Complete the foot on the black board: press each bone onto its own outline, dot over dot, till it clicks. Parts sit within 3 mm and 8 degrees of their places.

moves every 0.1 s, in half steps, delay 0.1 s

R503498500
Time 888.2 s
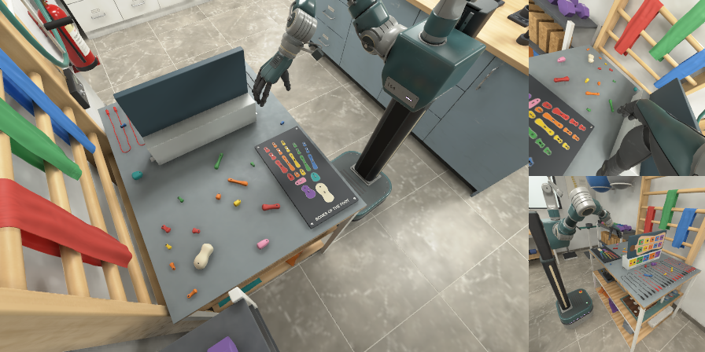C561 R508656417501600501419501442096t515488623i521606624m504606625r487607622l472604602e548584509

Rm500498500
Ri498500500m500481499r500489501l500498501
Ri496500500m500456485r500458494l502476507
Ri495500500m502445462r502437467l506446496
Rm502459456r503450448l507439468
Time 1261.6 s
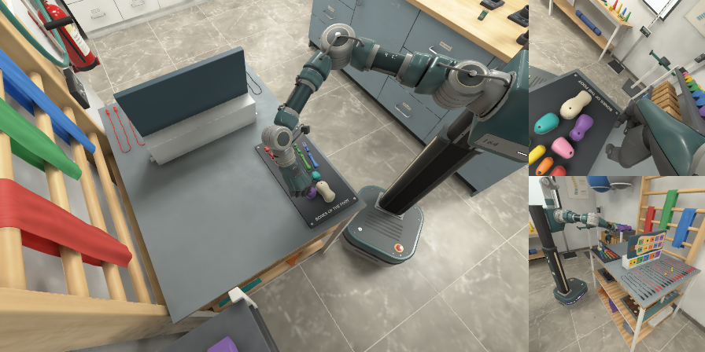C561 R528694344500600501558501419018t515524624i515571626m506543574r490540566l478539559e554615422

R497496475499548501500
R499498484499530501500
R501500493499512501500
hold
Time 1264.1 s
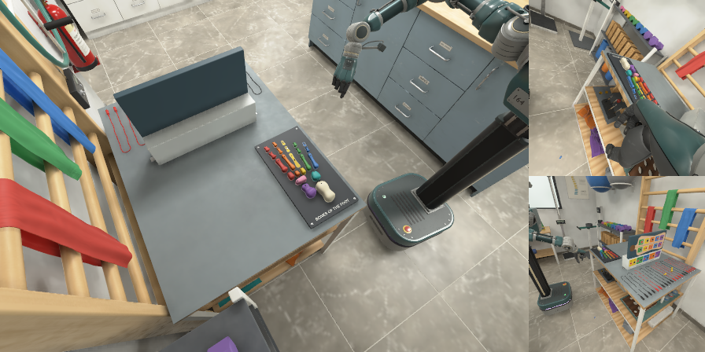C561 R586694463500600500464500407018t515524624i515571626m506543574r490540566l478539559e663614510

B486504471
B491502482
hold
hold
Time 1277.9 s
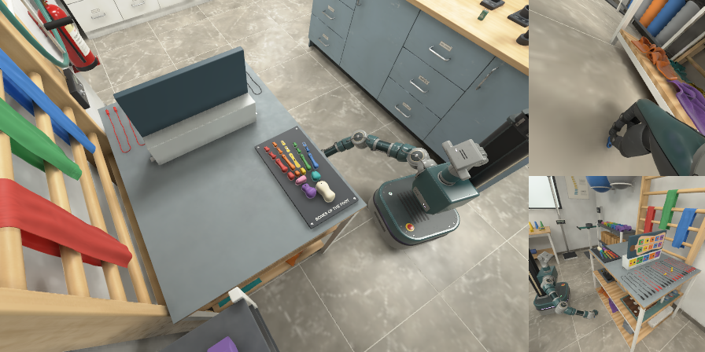C561 R575912454500600500473500404000t514542623i520552625m506544564r490542557l478542552e644816488

R509496497t501501499m500500503r500499503l501499502
R509482497i500497499l500499502
R500474506m500500502
R489480517r500500501e492488497
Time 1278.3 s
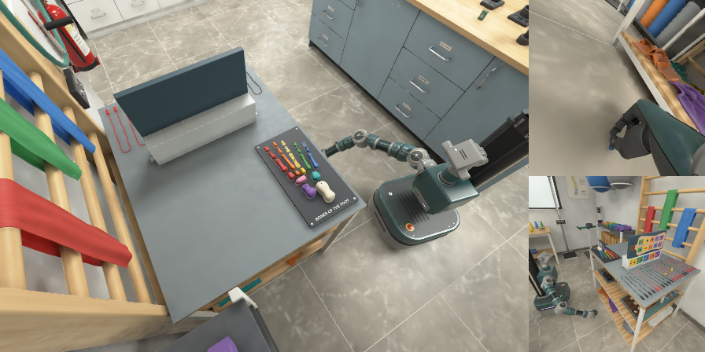C561 R577911454500600500473500404000t514541623i518552626m506544567r490542559l479540554e645815490

R483486525e487496490
R480488528
R486492523
R493494510
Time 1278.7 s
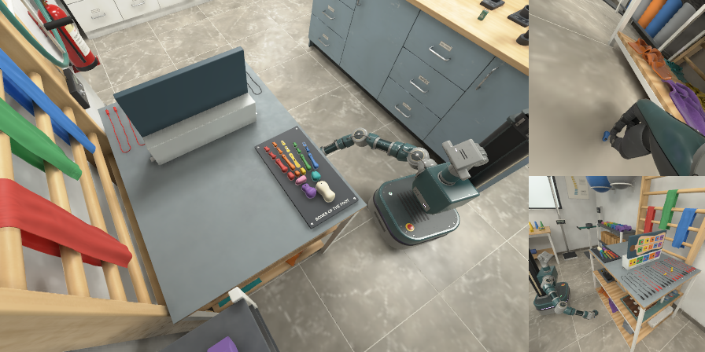C561 R574908458500600500473500404000t514541623i518552626m506544568r490542560l478540554e643813489

hold
hold
hold
R507480501501514499500t501501500i500499500m500500501r500500501l501500501
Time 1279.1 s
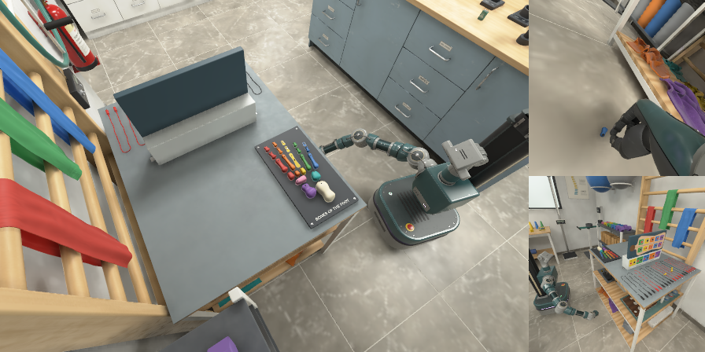C561 R573907460500600500473500404000t514541623i518552626m506544568r490542560l478540554e643814489

R517460503500528497500t501494501i499506501m500499503r500500502l500500502
R523442503499544496500t501487501i499514501m500499505r500499505l500500503
R527436499499554496500t501486501i498516500m500500505l500500503
R524438496497558500500i498511499r500499503
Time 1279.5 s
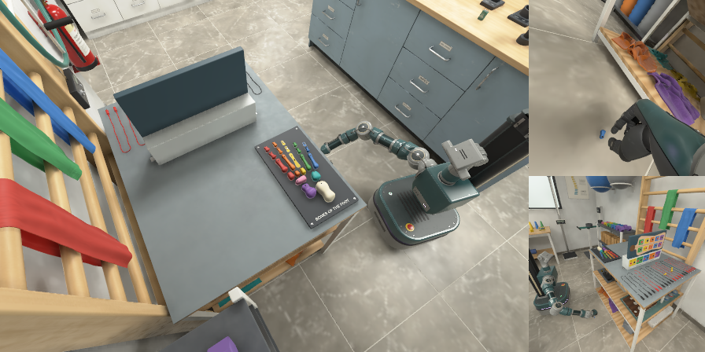C561 R576898460503600499450501413004t514532624i517560626m506543572r490541564l478540557e649806497

R518448493496556501500t500496500
R507470490497544503500r500500501l500500501e515462516
R499490490497532503500
R494500494499526504500l500499501
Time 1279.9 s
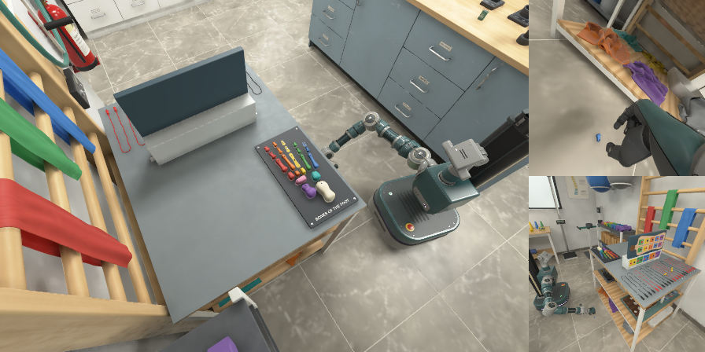C561 R579890459500600497423498437015t515526624i515568625m506544574r490540566l478540559e657795505

R494504494500524503500t500501500
R493502493500524503500
R492506494500526503500
R487510496500530503500
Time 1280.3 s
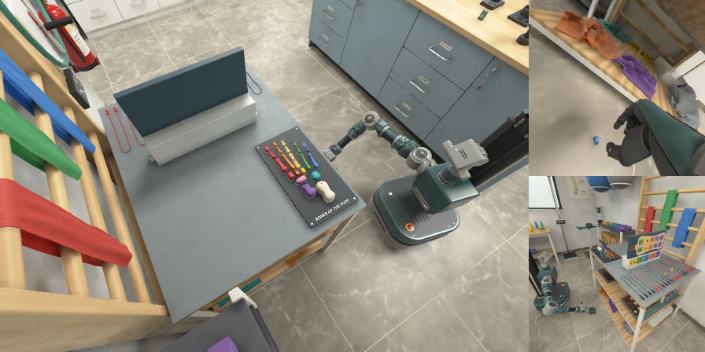C561 R577891458497600497411496454014t515527624i515568625m506544574r490540566l478539559e655793504

R484514496500532500500e497532494
R482514498501534499500e500540494
R484522498501544499500
R487530499500556497500
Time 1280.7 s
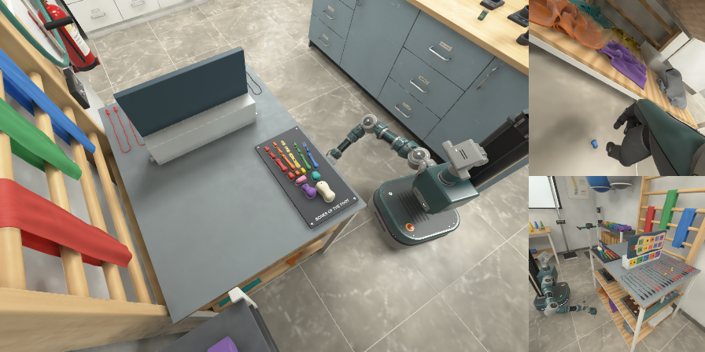C561 R574894457497600498403497474014t515527624i515568625m506544574r490540566l478539559e655798503

R497542497500560497500
R510552499501556499500
R517550500503544500500
R517540500501530501500
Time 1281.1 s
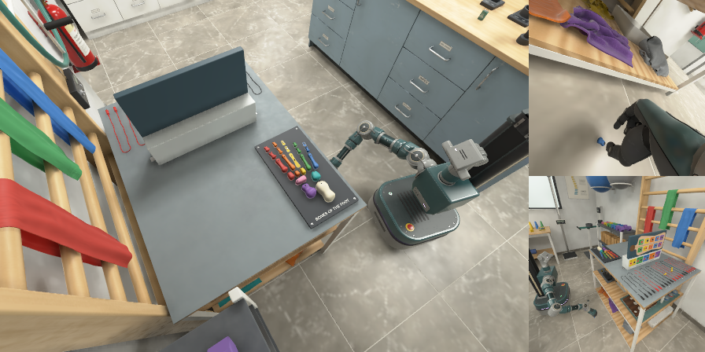C561 R574904457499600500401499515014t515527624i515568625m506544574r490540566l478539559e652808499

R513522499501516501500
hold
hold
hold
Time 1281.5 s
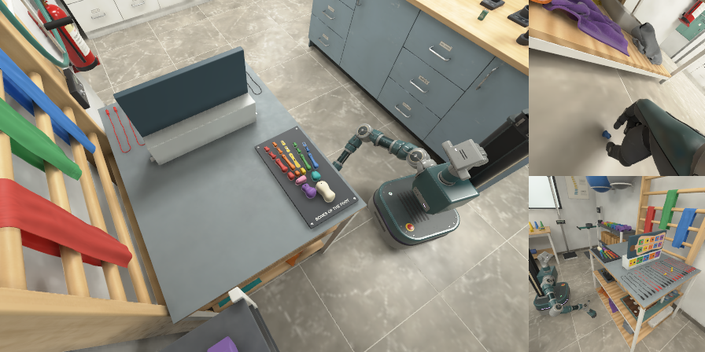C561 R576908457498600501403498526014t515527624i515568625m506544574r490540566l478539559e651812497

R492510497499502499500
R486520494
R490524493
R497522497500502500500
